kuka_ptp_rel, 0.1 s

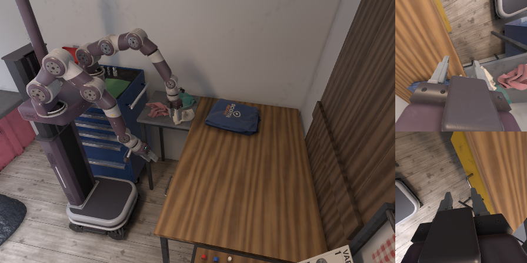R joints -9 40 84 43 -18 -22 -48, 480 -97 858, 52 20 -83, 84 -30 45, 46. L joints -3 64 -4 87 7 27 -126, 554 153 981, 9 -6 -99, -84 54 -11, 56. Torso joints 874. Base. Camera 870 -1017 1865, -12 76 -64, 98 18 3

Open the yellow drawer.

R: PTP_REL {A1 1.05, A2 4.74, A3 -0.49, A4 -2.82, A5 1.13, A6 -4.25, A7 -4.15}
L: PTP_REL {A1 -0.02, A2 0.33, A3 -0.65, A4 0.38, A5 -0.01, A6 -0.06, A7 0.02}
